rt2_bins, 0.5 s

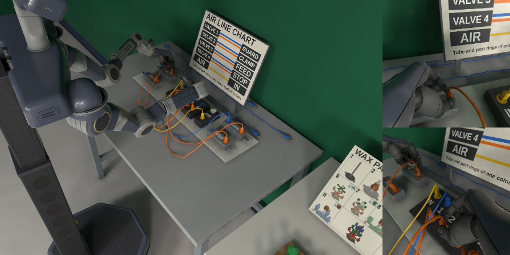R 601 114 929, -33 50 -80, 86 52 -3, 2, tips 15 36 123, 17 60 124, 6 46 63, -10 44 55, -22 42 51. L 656 335 928, 12 -57 -81, -98 -19 -2, 2, tips 15 -36 124, 16 -60 125, 7 -45 62, -10 -43 56, -22 -42 51. Base. Camera -66 -998 1980, 39 60 -70, 85 -53 1

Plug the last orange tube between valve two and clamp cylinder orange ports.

0 128 128 127 128 128 128 255 129 133 125 128 124 127 128 128 128 128 128 128 128 128 128 128 127 127 128 128 128 255 128 125 127 128 131 126 128 128 128 128 128 128 128 128 128 128 128 128
